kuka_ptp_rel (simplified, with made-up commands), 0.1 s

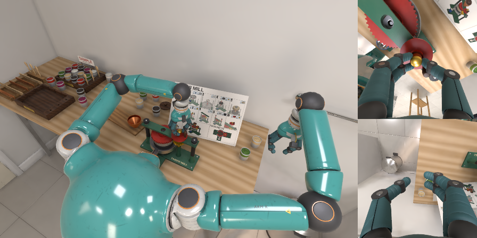R joints 103 98 -65 93 109 -112 -76, 399 -451 312, 0 0 -100, -15 99 0, 27, tips 0 -23 146, 12 21 146, -12 22 147. L joints 110 34 -65 99 -77 98 48, 380 -34 215, 0 -1 -100, 73 -69 1, 14, tips 0 16 145, 12 -17 146, -12 -13 145. Torso joints 469. Base. Camera -187 -289 926, 64 30 -71, 45 -89 3

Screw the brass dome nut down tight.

R: PTP_REL {A1 0.00, A2 -0.05, A3 -0.01, A4 -0.05, A5 -0.02, A6 -0.01, A7 -0.01}
R: GRIP(27.2)
L: PTP_REL {A1 -0.23, A2 0.12, A3 0.16, A4 -0.12, A5 0.03, A6 -0.07, A7 -1.09}
L: GRIP(0.4)
L: SET_index({index_x 0.0, index_y 1.5, index_z -1.5})
